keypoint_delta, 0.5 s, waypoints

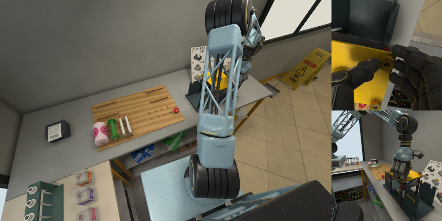R 483 664 763, 0 100 0, 56 0 -83, 23, tips 0 -24 175, 30 17 176, 0 23 178, -30 16 176. Base. Head -19 53. Camera 888, 0 80 60, 100 0 0

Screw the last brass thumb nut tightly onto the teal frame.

R501499499535501490467501509t500509497i500500500m500492497r500500500 B500500500
